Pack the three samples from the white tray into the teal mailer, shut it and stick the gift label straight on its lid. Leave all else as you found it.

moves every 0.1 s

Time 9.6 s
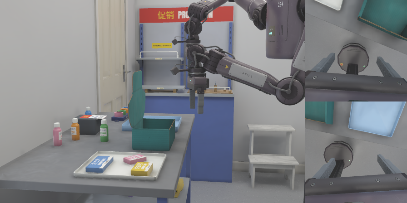C508 R547533676500600500487500599110e602430715 L541562589500600500487500599110e617538551

R501499499 L501499499
R501499499498499501500 L500500496499500502500
R500498498495497501500 L497501491497500505500
R500496498488495502500 L493503485492500511500
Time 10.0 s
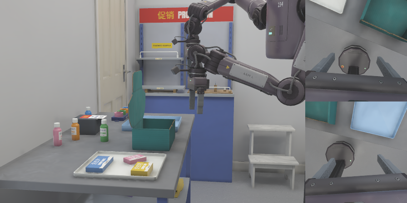C508 R547533675499600494484506599110e604432717 L540562587495600496487503599110e617539548

R498495497481492504500 L488503478487501517500
R497495494475489505500e529536522 L485503472483502521500
R495495491472487506500e524529515 L483503468480502523500
R493495489471488507500e516518508 L481505464478504522500
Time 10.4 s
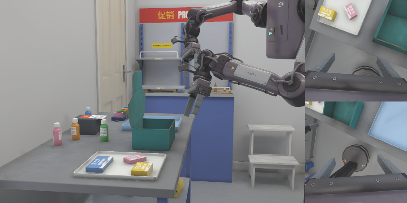C508 R545531673496592461469536588110e616446726 L534563577467591474486523596110e612534526

R491496487471490508500 L481505461476507520500
R489498485470491509500 L481506459474510517500
R488499483470491510500 L481507457472514513500
R486500482470492511500 L480507455471521507500
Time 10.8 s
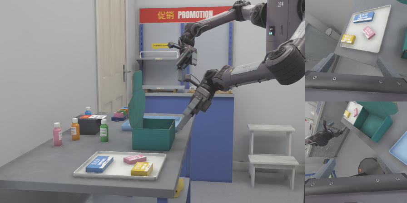C508 R539530666494560420448567554110e618454728 L523567556437559449492560580110e596515506

R484501480470493512460 L480508454471528500464
R484503477472492515460 L480510453474532491500
R483505475473491518460 L480511453478534484500
R486507477480489519500 L484509458483530481500
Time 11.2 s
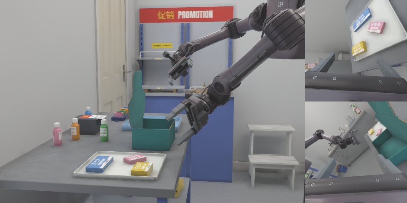C508 R531533657497520402427567516102e610477727 L514571536424553463535582546109e590491493

R492509481491487520500e463537481 L487507465488524482500
R496508484498487521460e461518482 L489506470490520483500
R499508487504485521460e459505480 L487505468489519481500
R502509490512483521460 L485505461488519477500
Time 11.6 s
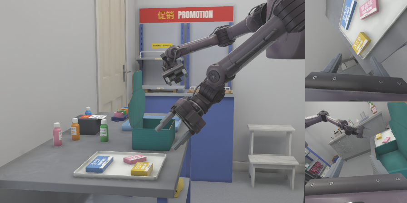C508 R528537651513521403409542497066e594487720 L508574521432569476567572516074e593479486

R505509494519481521460 L485507454489518473500e493483503
R507508498523481520467e478470493 L489508451492512470500e483486514
R507505501524483519500e488469498 L497508455498505469500e477494522
R505504503525486519500 L507510465506496470500e474503527
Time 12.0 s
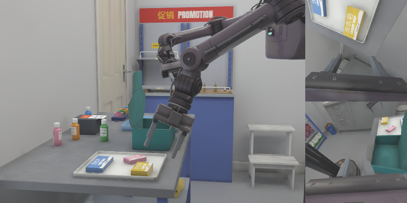C508 R530540650525553419403520484030e586476717 L503577503459589477591541499074e588473490

R503503503525488518500 L514511476512489474500
R500501502523492517500 L518512487516486478500
R498500500520494514500 L517510493516486483500
R498499499514497510500 L514507496512490490500
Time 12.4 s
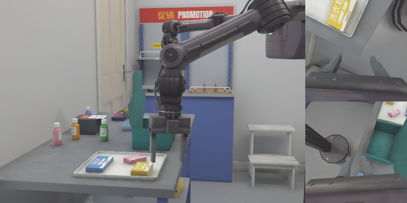C508 R530541651517582445404503474026e587470718 L509582496495600494598506521074e580479501

R499499499508498505500 L510504498507494495500
R501499500504499502500
L503499500500499499500
hold
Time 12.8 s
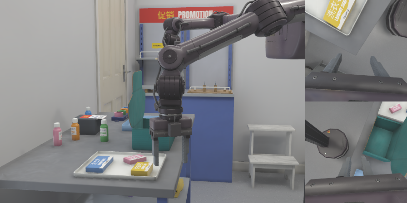C508 R529541651514587453404500472026e586470718 L512584495500600500596500527074e579481503

hold
hold
hold
R502499498 L504499500
L505499499
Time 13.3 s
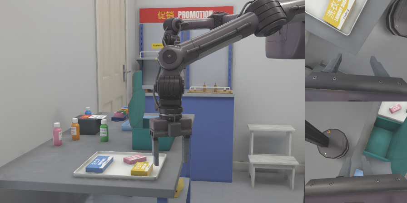C508 R529541651514587452404500472026e586470718 L512584495500600500596500527074e579481503

R502499499
hold
hold
B500500499
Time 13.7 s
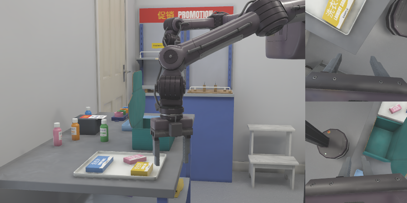C508 R530541651514587452404500472026e586470718 L512584495500600500596500527074e580480502

B503504492
B508511478
R501499499 B514519461
B519525448
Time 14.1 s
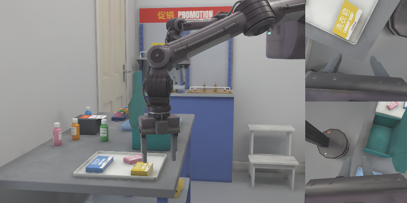C508 R531541654511587451402500478026e591470717 L504583500500600500598500520074e571481503

B524529439
B526531434
B526532431
B525531433
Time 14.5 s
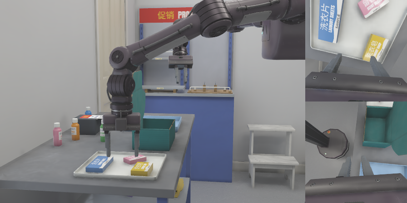C508 R534541663500587450400500501026e605470712 L473584519500600500600500498074e543481506

L503497501 B523528439
B519523449
B514517463
B508511478
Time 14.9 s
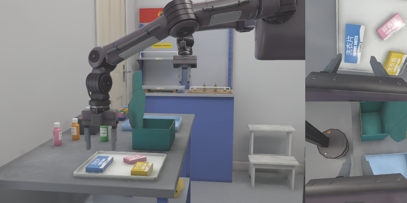C508 R537541669493587451401500515026e617470707 L456584535500600500599500484074e522480513

hold
hold
hold
hold
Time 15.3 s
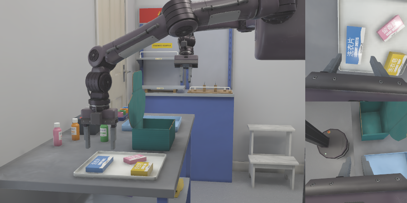C508 R538541669492587451401500515026e618470706 L457583535500600500599500484074e520480513

hold
hold
hold
hold
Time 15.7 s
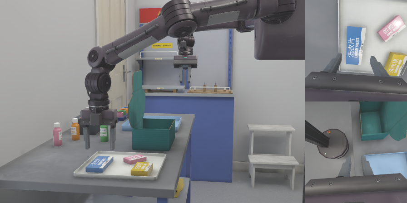C508 R537541669493587451401500515026e617470706 L456584535500600500599500484074e520481514

hold
hold
R488502504
R473506509e468497493
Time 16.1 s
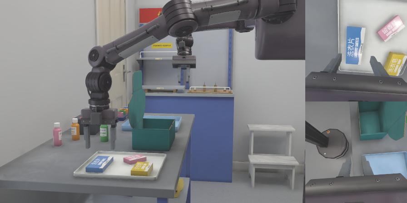C508 R536541670492587451401500515026e615470706 L456583535500600500599500484074e520480514

R462509513e456492490
R455510516e448491484
R454510516e444494479
R456509516500501500500e443495470
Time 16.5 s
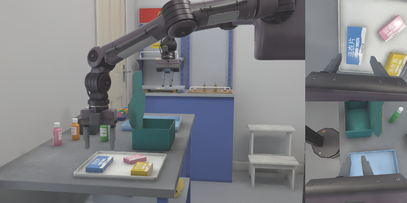C508 R514547678493586450401501515026e595467699 L456584536500600500599500484074e520480514

R464507513e449498468
R473504510e458502470
R487502505e474503480
Re488501491
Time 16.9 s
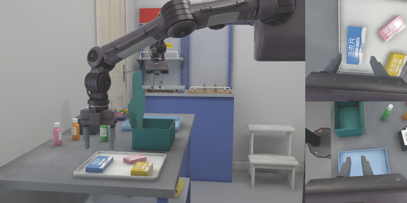C508 R504549682493587450401501516026e579466689 L456584535500600500599500484074e520481513

hold
R503500499
R502501499500500501500 L503501500
L502509504
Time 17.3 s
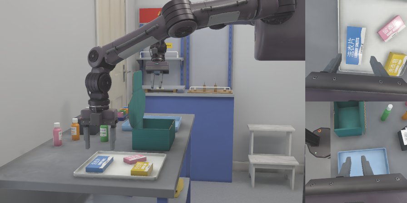C508 R504549682492587450401500516026e579466689 L456584536500600500599500484074e520481513

L502518507
R502499498 L502523508
L502526505
L502522503
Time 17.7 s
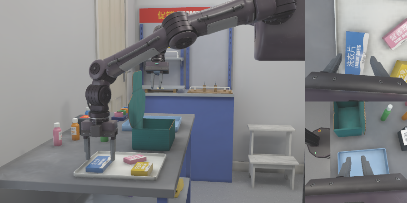C508 R504549682492586450401500516026e580466690 L456595539501600500599499484074e521489523

L503515500
L503507499
hold
hold
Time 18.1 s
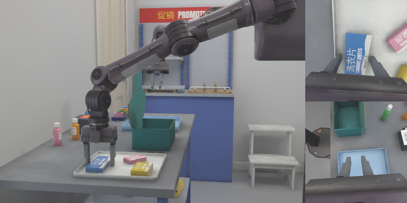C508 R504549682492586450401500516026e580466690 L455599539500600500599500484074e523494530

L505498499500500500477
hold
hold
hold
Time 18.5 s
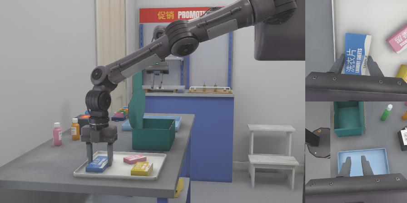C508 R504549682492586450401500516026e580466690 L455599539500600500599500483055e523494530

hold
hold
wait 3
L508484499
L512469501
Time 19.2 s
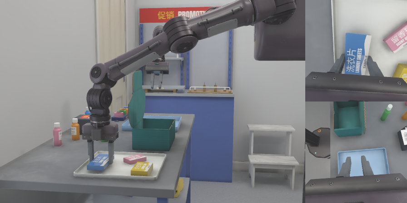C508 R504549682492586450401500516026e580466690 L456595540500600500599500484054e522492526

L519461506
L528464511
L534466516
L542471522
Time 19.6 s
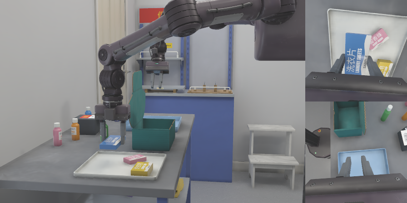C508 R504549681492586450401500516026e580466690 L468580545499600500599500484054e522481505

L548475525e505488480
L551479526e503491488
L551482528
L549484530
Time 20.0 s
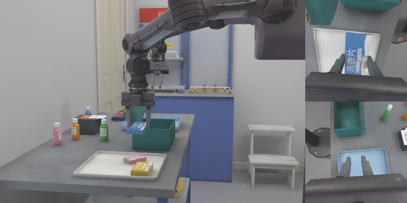C508 R504549682492586450401500516026e579466689 L487572555500600500599500484054e524476496

L545485535e494494514
L541488541e489486527
L534492547e487486539
L526496551e488491548
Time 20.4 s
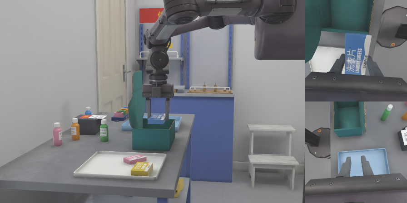C508 R504549682492586450401500516026e579466689 L504567573500600500599500484054e521472506

L517500555e491499554
L508503556e496505555
L501505556e501508556
L495507554e505502561
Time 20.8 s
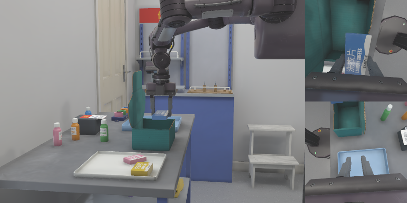C508 R504549682492586450401500516026e579465689 L508569601501600499599499484054e519473530

L492508546e509500554
L490505537501499501500e511501543
L493503523
L498501508
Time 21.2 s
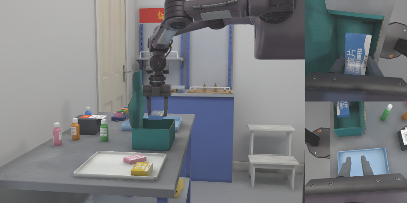C508 R504549682492586450401500516026e579466689 L504571615500600500599500484054e522473548

hold
hold
hold
hold
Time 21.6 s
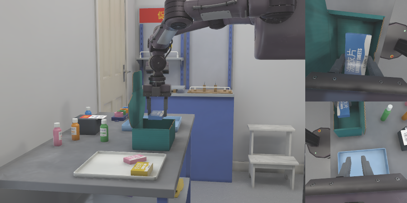C508 R504549682492586450401500516026e579466689 L504571615500600500599500484054e522473548

hold
L500499499
hold
hold
hold
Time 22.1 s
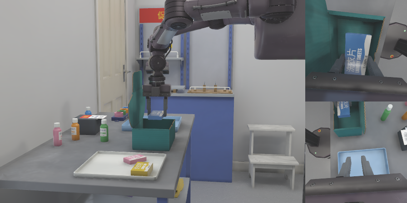C508 R504549682492586450401500516026e579466689 L504571615500600500599500484054e523473549

hold
L502508497
L503518495
L503526495
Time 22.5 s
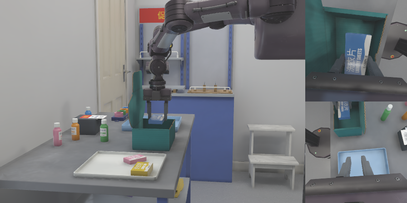C508 R504549682492586450401500516026e579466689 L505575614500600500599500484054e523475549

L503530496
L502533497
L501532498
L501528498
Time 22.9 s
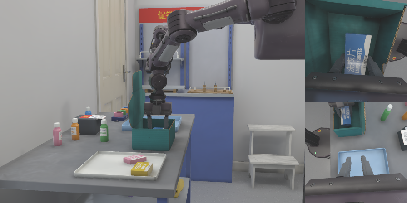C508 R504549682492586450401500516026e579466689 L505591613500600500599500484054e525484551

L501523499
L501516499
L501511498500500500515
L501505498
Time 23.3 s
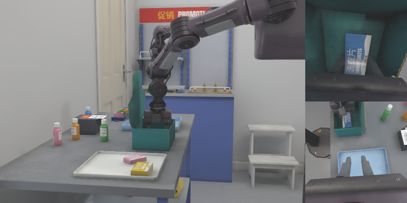C508 R504549682492586450401500516026e579466689 L505598613500600500599500485054e528489554

hold
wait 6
L501499498
hold
hold
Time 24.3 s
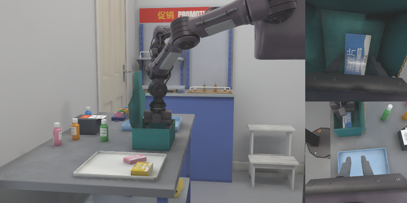C508 R504549682492586450401500516026e579466689 L505598614500600500599500484069e528489554

L501483497
L501467496e490479492
L501454492
L502450486
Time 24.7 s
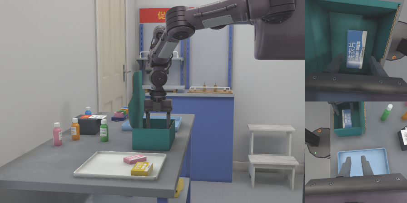C508 R504549682492586450401500516026e579466689 L505583612500600500599500484069e524481549

L501455472
L501467457500501500500
L500484446e492484450
L498497441
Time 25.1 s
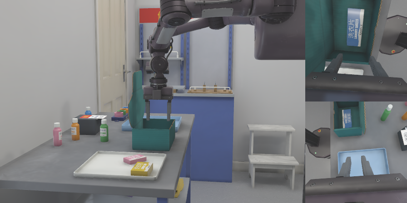C508 R504549682492586450401500516026e579466689 L505572593499600500599501484069e519471529

L496504441500501499500
L494506441
L492507442500501500500
L491508443
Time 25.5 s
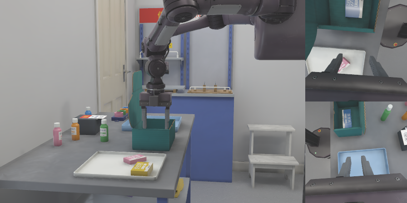C508 R504549682492586450401500516026e579466689 L502575567500600500598500482069e521470507

L490509443e512497462
L489509443500501500500e512496467
L488509443
L489509443
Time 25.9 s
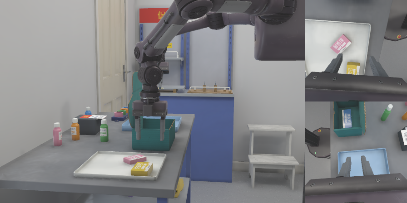C508 R504549682492586450401500516026e579466689 L496579543500600501598500481069e527469489

L489508444
L491508447499501500500
L492506457
L494504468
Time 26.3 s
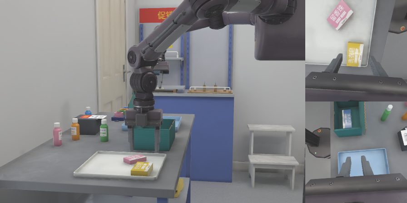C508 R504549681492587451401500516026e579466689 L492582521500600500598500480069e534470478

L498502483
L500500495
hold
hold
